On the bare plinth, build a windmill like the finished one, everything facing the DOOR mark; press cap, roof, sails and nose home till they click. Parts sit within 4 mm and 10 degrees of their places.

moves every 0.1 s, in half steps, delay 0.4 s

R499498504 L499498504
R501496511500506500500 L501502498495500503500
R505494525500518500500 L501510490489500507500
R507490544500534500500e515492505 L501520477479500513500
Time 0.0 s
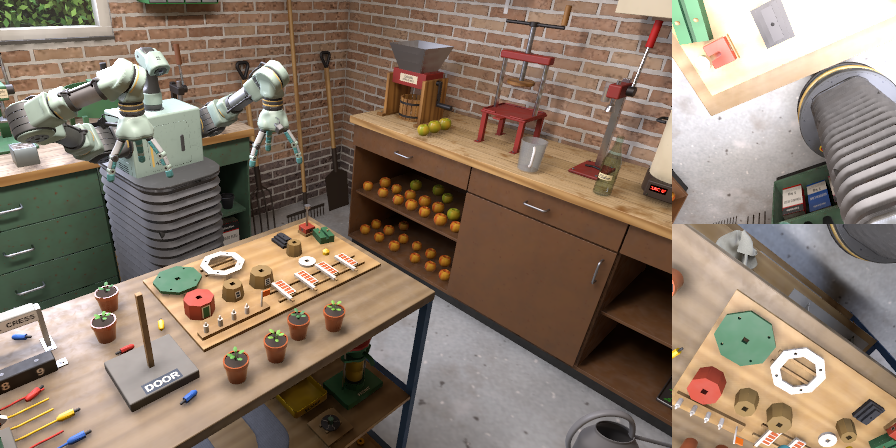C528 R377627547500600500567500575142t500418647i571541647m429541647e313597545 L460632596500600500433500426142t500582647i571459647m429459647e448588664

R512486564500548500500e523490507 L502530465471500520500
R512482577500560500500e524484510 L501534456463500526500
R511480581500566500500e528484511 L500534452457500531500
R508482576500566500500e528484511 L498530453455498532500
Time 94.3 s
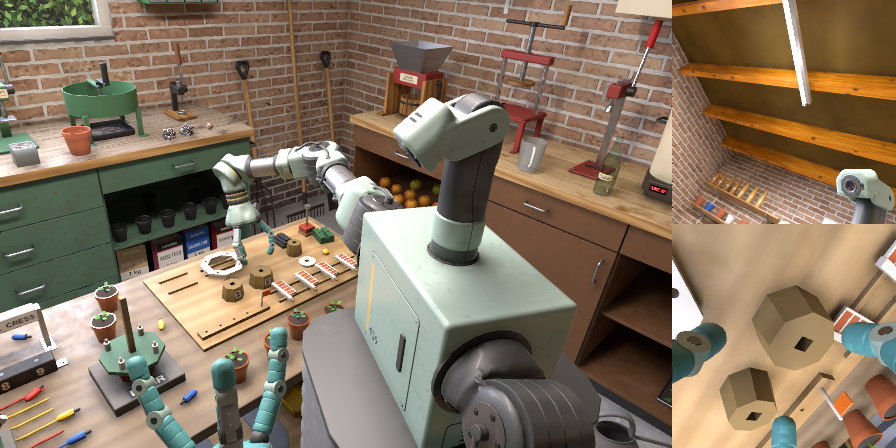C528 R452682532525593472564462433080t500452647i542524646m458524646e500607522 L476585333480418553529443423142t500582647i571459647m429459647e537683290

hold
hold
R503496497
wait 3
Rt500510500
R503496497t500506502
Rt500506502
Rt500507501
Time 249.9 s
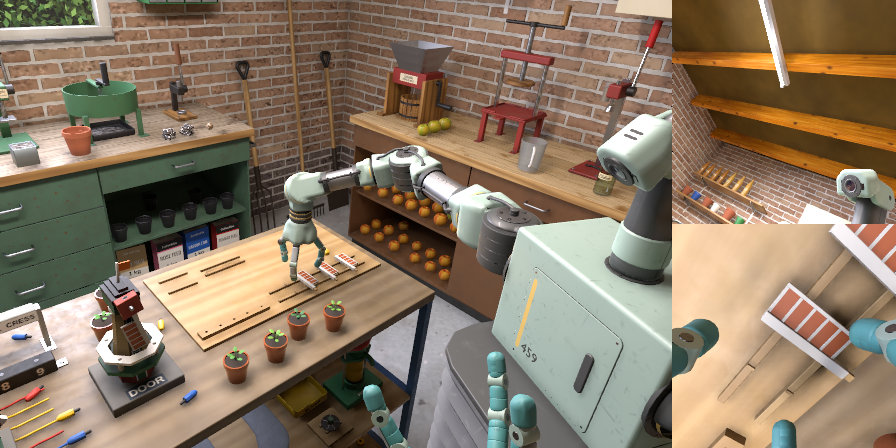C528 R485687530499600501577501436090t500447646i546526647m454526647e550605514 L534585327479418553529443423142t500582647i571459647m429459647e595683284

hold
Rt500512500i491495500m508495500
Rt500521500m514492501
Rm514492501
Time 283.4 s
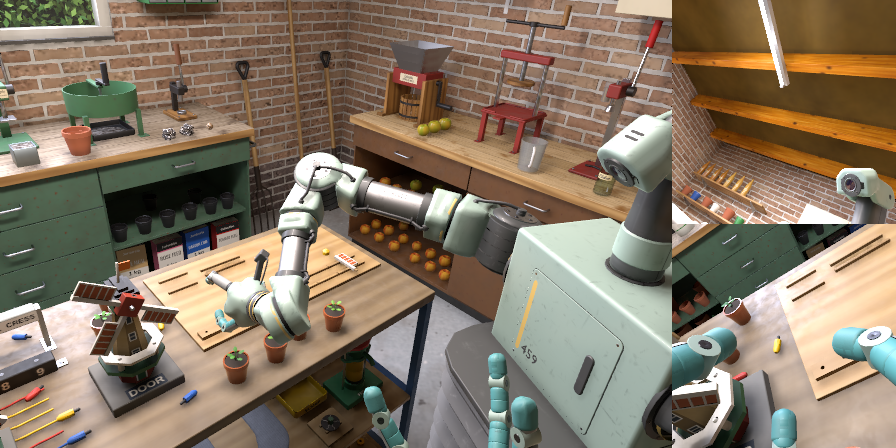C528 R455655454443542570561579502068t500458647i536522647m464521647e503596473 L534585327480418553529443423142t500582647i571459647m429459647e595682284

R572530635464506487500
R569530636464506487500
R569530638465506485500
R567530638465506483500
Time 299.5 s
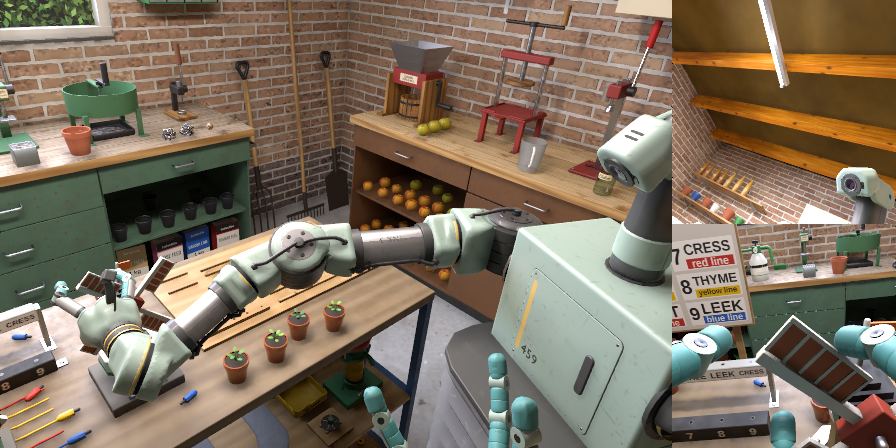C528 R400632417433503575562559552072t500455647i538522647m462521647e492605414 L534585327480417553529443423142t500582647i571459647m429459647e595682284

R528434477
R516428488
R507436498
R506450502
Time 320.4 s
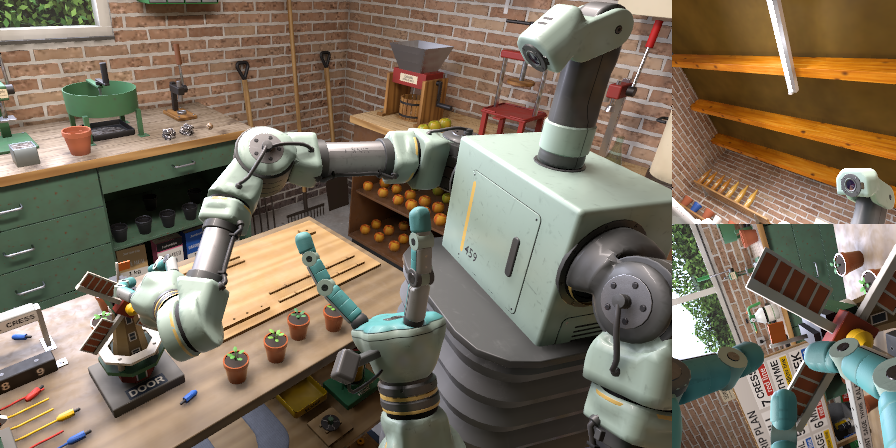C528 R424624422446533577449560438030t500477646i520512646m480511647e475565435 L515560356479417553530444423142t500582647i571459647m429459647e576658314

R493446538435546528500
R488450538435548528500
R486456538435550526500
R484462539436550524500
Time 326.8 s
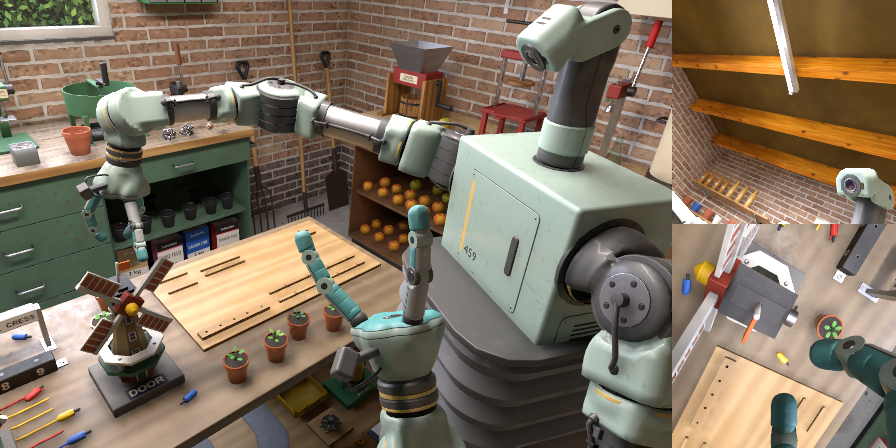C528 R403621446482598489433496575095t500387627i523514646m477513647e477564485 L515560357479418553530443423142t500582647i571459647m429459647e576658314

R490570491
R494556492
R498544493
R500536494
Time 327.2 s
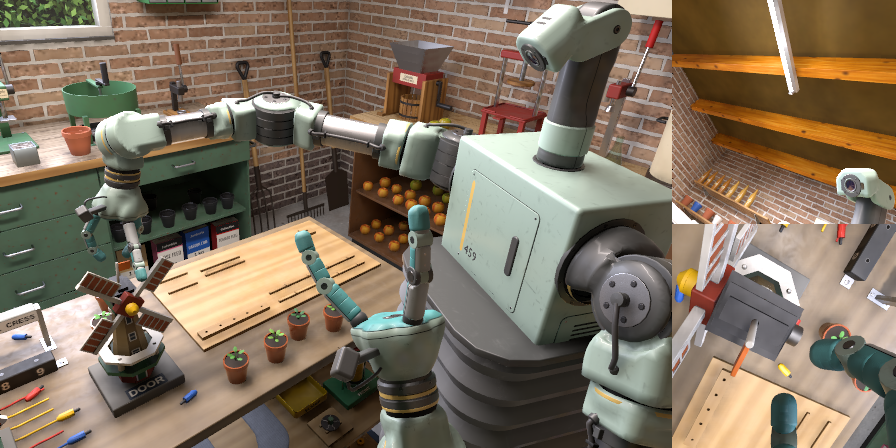C528 R401633444483598488433498575095t500387627i523514646m477513647e475572481 L515560357479418553530443423142t500582647i571459647m429459647e576658314

R505528491
R507516490
hold
hold
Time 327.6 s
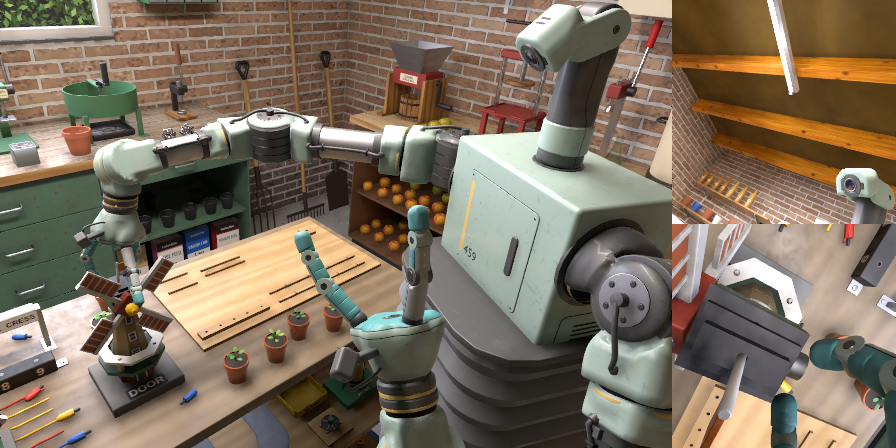C528 R399643443483598488434498575095t500387627i523514646m477513647e474577479 L515560357479418553530443423142t500582647i571459647m429459647e576658314

Ri500499501m500499500
Ri499498501m500498500
Ri499497501m500497500
R505496497t500515512i499496500m500496500
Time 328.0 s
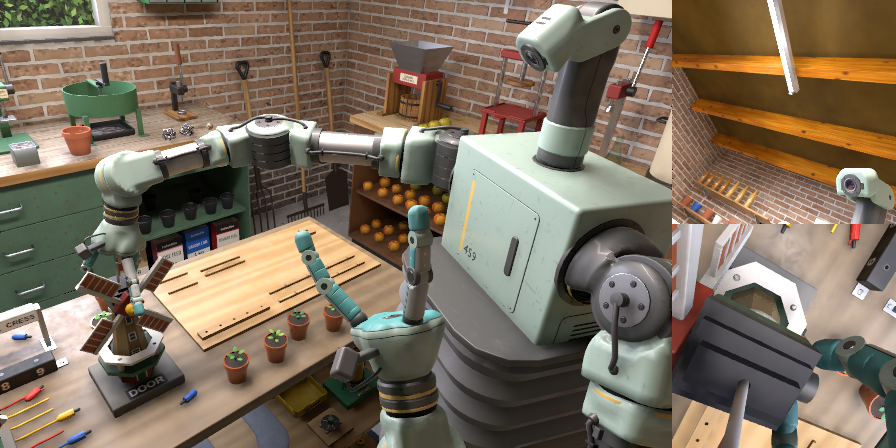C528 R399647441483598488434497575095t500387627i523514646m477514647e474579478 L515560357479418553530443423142t500582647i571459647m429459647e576658314

Rt500528519i499496499m500496500
Rt500521514i499496498m500496500
Rt500520510i499497497
Rt500525511i500495496m500494498
Rt500531512i499493496m501492497
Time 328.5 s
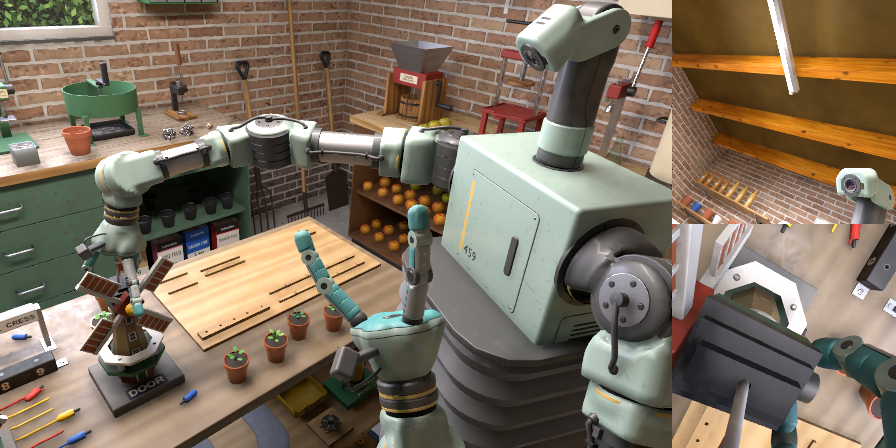C528 R399647441483598488434498575087t500399637i523513648m477513647e474579478 L515560357479418553530443423142t500582647i571459647m429459647e576658314

Rt500537512i499490497m501489496
Rt500537511i499486497m502485495
Rt500537510i498482498m504481494
hold
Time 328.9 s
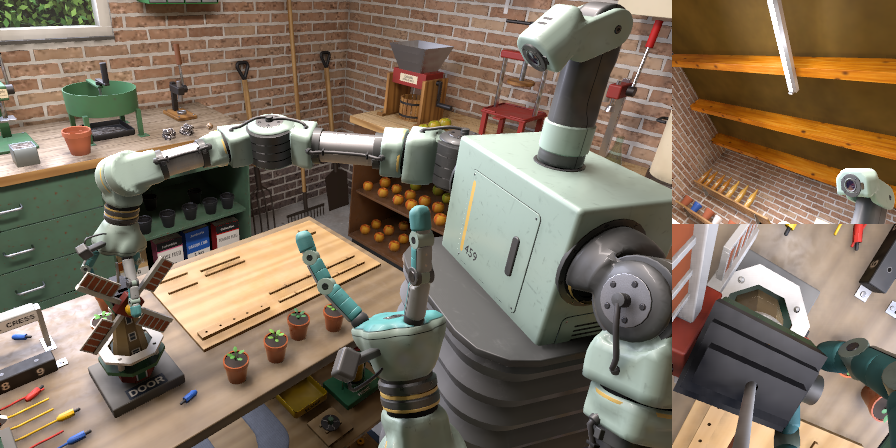C528 R400647441483598487433499574086t500405640i523517646m476517647e474579477 L516560357479417553530443423142t500582647i571459647m429459647e576658314

hold
hold
Rt500516507i500493499m502493500
Rt500484490i501489499m503489500
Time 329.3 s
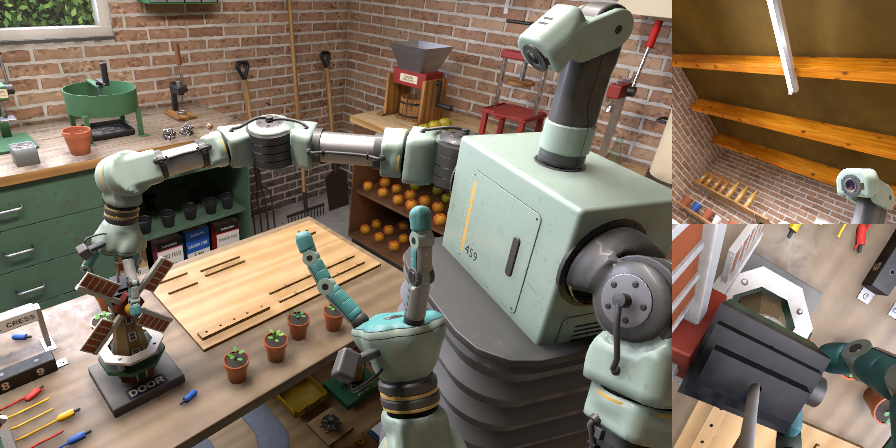C528 R400647440484598486433500574085t500408641i523518647m476518647e474579477 L515560357479417553530444423142t500582647i571459647m429459647e576658314

Rt500483488i501485498m504484499
Rt500484488i500483497m504482497
Rt500489491i499487498
Ri497493499m501492497
Rt500496496i495502500m500501498
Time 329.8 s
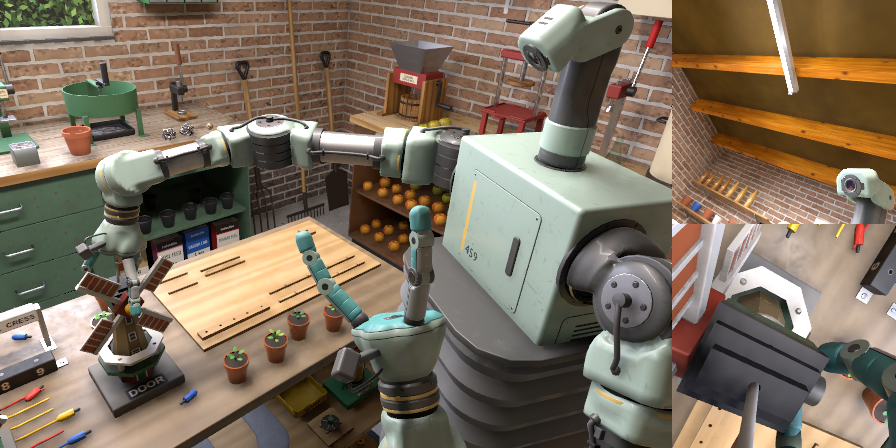C528 R399647441483598487433498574087t500400636i524514647m477514647e474579478 L515560357479418553530443423142t500582647i571459647m429459647e576658314

Rt500499499i494511500m498509498
hold
hold
Ri505498501m500499503
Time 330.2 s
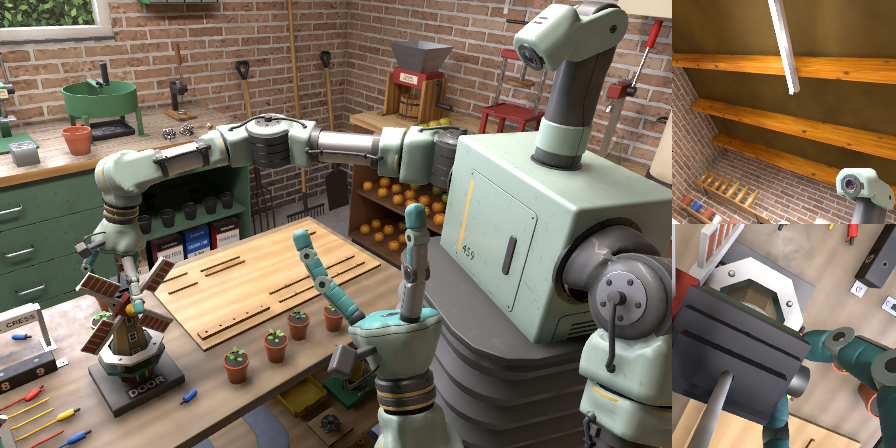C528 R399647443482598488434498575091t500385625i525504646m479505646e474579478 L515560357479418553530443423142t500582647i571459647m429459647e576658314

Ri509496501m503495503
Ri511494501m505492502
Ri509493500m504492501
R505488497499498498500i504494499m503493499
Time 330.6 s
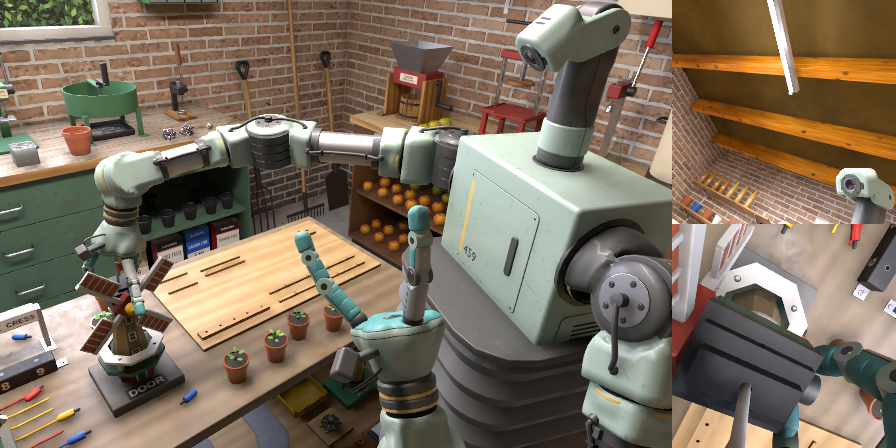C528 R399647441483598488433497575096t500384624i519516646m476515645e474579478 L515560357479418553530443423142t500582647i571459647m429459647e576658314

R507476498497498497500i496497499m500495498
R513454500i487501498m496498497
R516430503i480504496m492501497
R522408509i478504494m491503497
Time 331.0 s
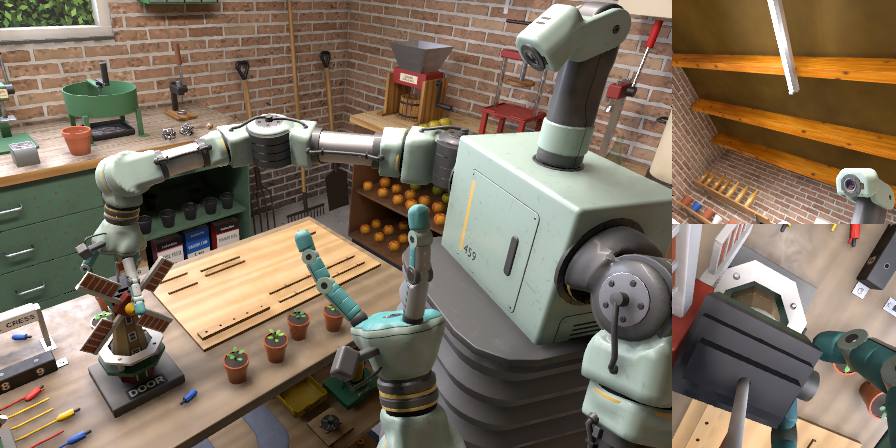C528 R399647442482598488434497575099t500384624i531510647m479512649e474579478 L515560357479418553530443423142t500582647i571459647m429459647e576658314

R520410510i489502497m495502497
R514440509t500502502i505499502m502501500
Rt500503503i512498504m505500502
Rt500503503i511499503m506499502
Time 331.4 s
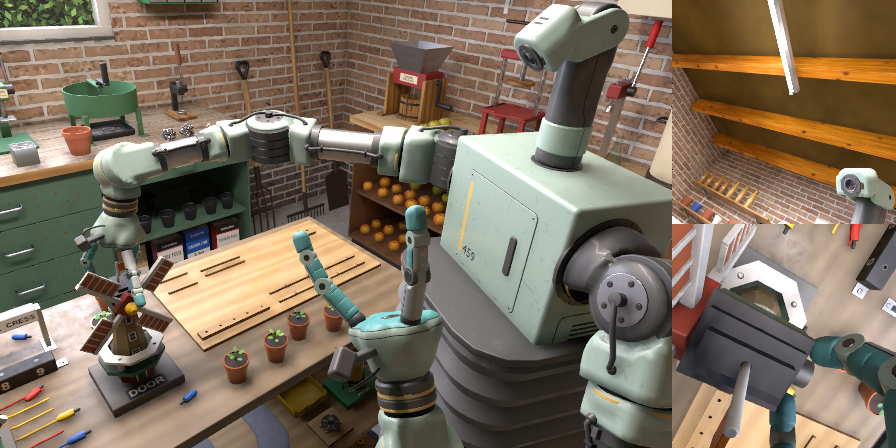C528 R400640442484598486433499574095t500384624i517514645m473513646e475574481 L515560357479418553530443423142t500582647i571459647m429459647e576658314

Rt500502502i507500501
hold
Rt500501501
hold
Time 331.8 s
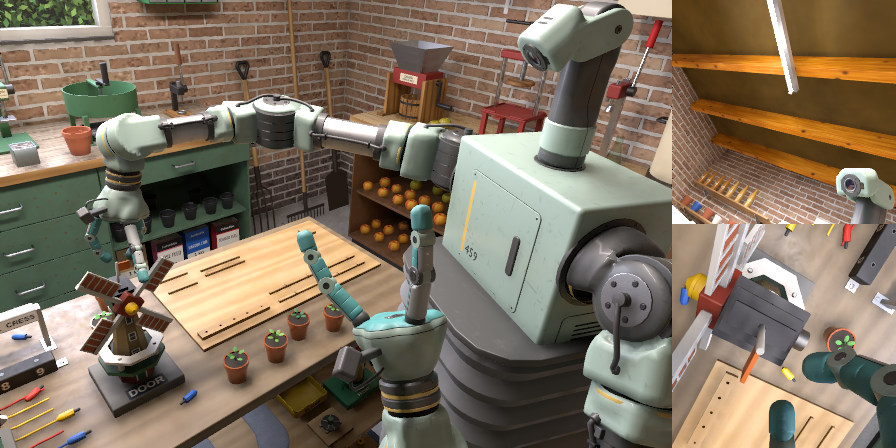C528 R402631443484598486433499574095t500387626i518513646m474514646e475571483 L516560357479418553530443423142t500582647i571459647m429459647e576658314

R510472503
R514442509
R515428511
R514440509
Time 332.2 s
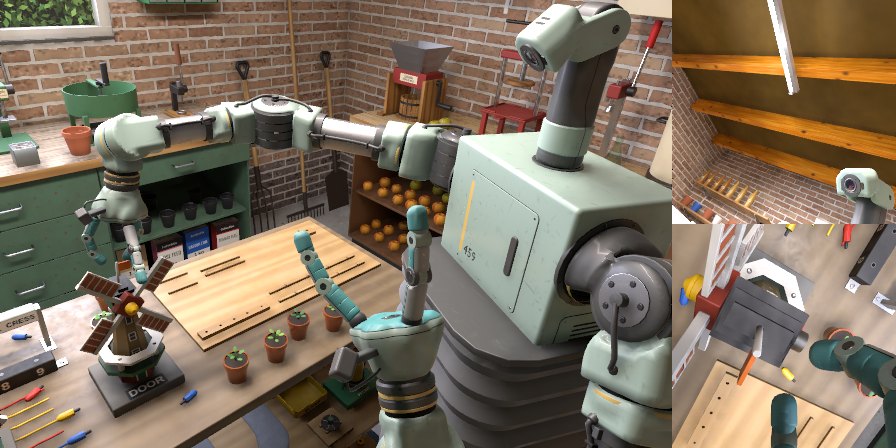C528 R402631443484598486433499574094t500388628i523514646m477513646e475571483 L515560357479418553530443423142t500582647i571459647m429459647e576658314

R511462505
hold
hold
hold
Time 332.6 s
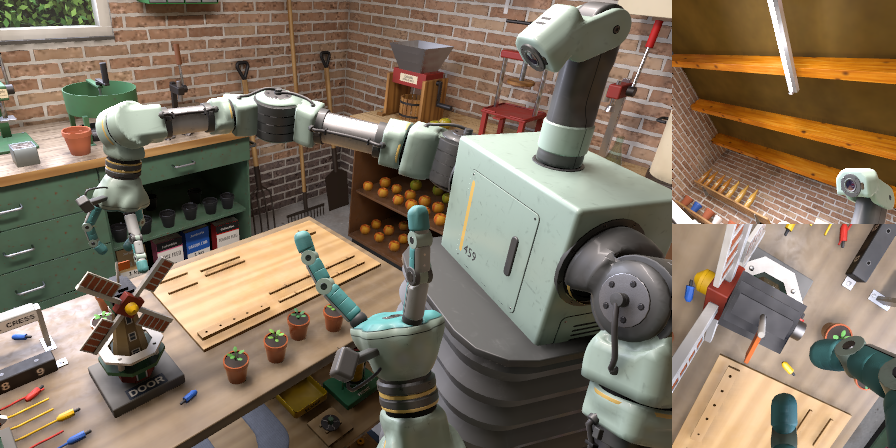C528 R403623445484598486433499574094t500389628i523514646m477513646e477566485 L515560357479418553530443423142t500582647i571459647m429459647e576658314

hold
R504480499t500505504i507504501m493504501
R511460499t500531516i533519500m467519500
R533442502t500535517i539522500m461522500
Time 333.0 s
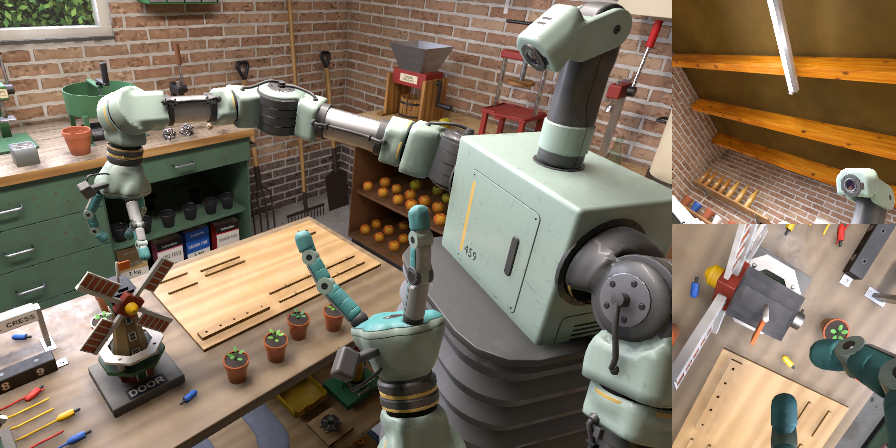C528 R404619445484598486433499574094t500389628i523514646m477513646e477565485 L515560357479418553530443423142t500582647i571459647m429459647e576658314

R563440505t500519511i538521499m462522499
R593452510t500502503m478513498
R612466511
R609480513
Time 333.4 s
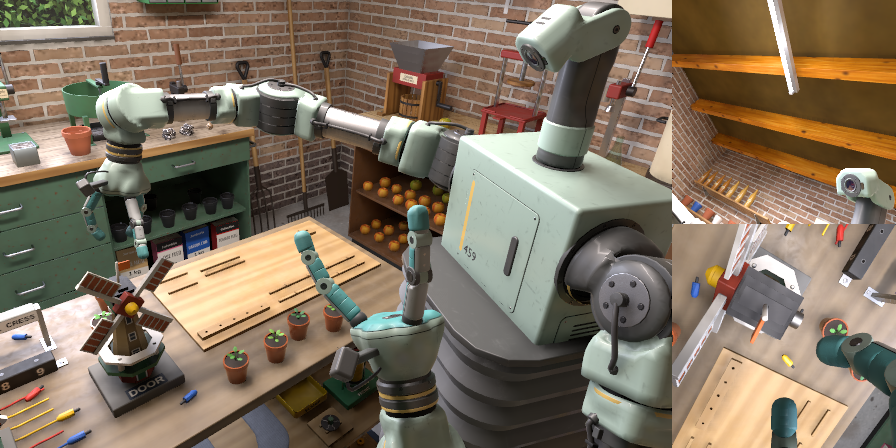C528 R404616445484598486433499574109t500407640i541524649m459524649e478562486 L515560357479418553530443423142t500582647i571459647m429459647e576658314

R596486508t500501501
R572490505
R549492503t500501500
R529494501
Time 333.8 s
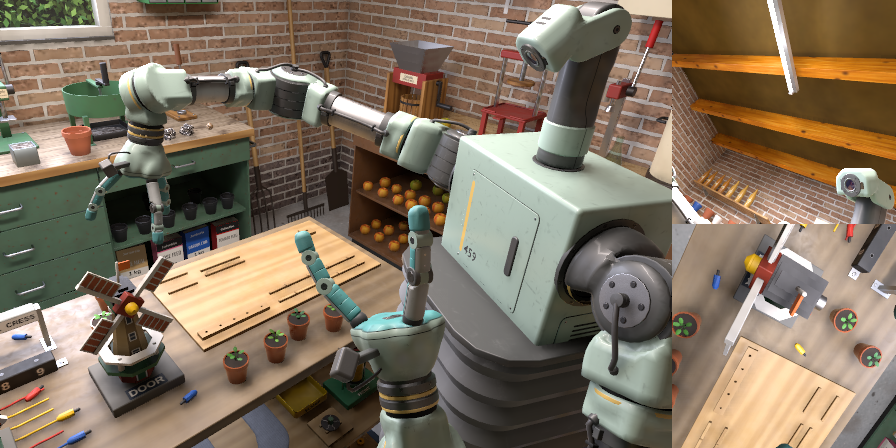C528 R417609446483598486433499574142t500417646i571540647m430541647e483558497 L515560357479418553530443423142t500582647i571459647m429459647e576658314

hold
hold
hold
hold
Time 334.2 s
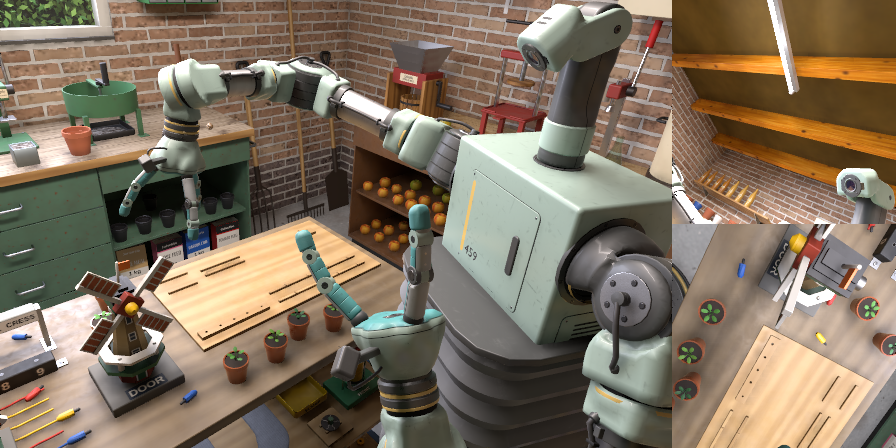C528 R431607448483598486433499574142t500418647i571541647m430541647e489556507 L515560357479418553530443423142t500582647i571459647m429459647e576658314

hold
hold
hold
hold
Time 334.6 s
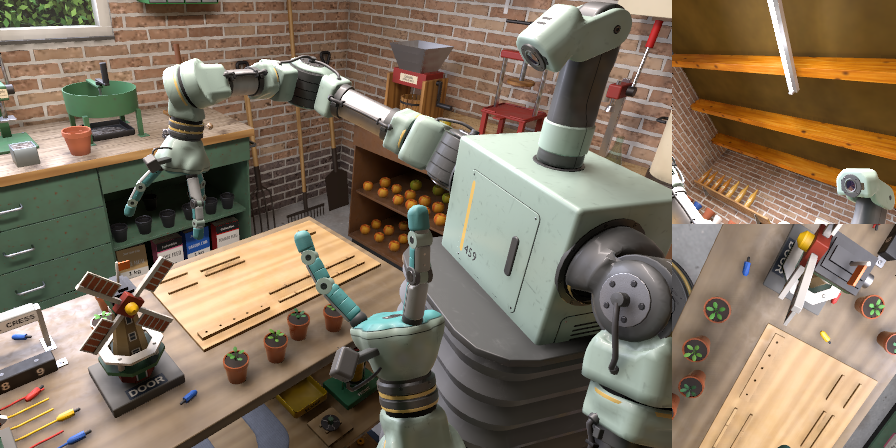C528 R432607448484598486433499574142t500418646i571541647m430541647e489556507 L515560357479418553530443423142t500582647i571459647m429459647e576658314

hold
hold
hold
hold
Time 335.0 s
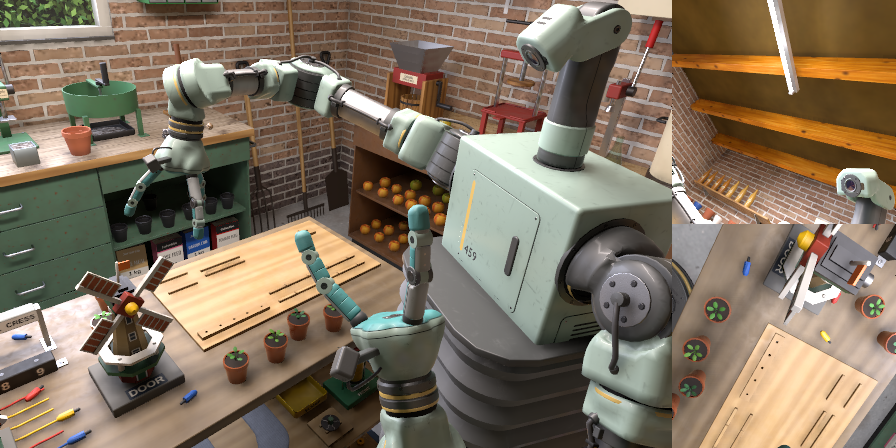C528 R432607448484598486433499574142t500418646i571541647m430541647e489556507 L515560357479418553530443423142t500582647i571459647m429459647e576658314

hold
hold
hold
hold
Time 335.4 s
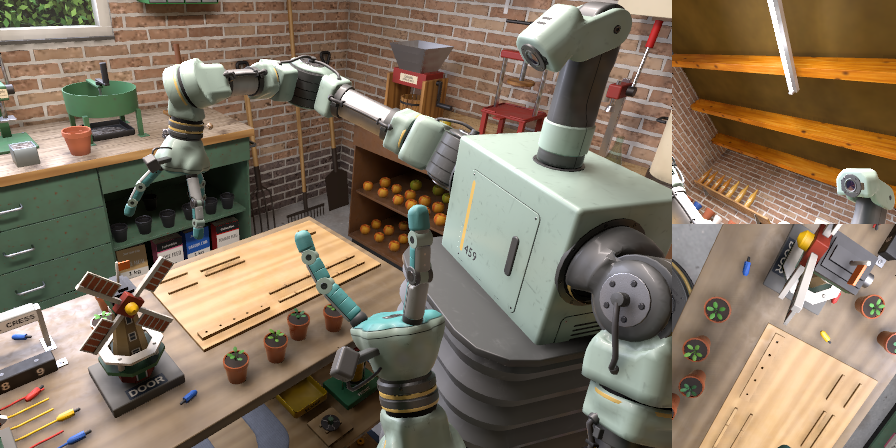C528 R432607448484598486433499574142t500418646i571541647m430541647e489556507 L515560357479418553530443423142t500582647i571459647m429459647e576658314

done
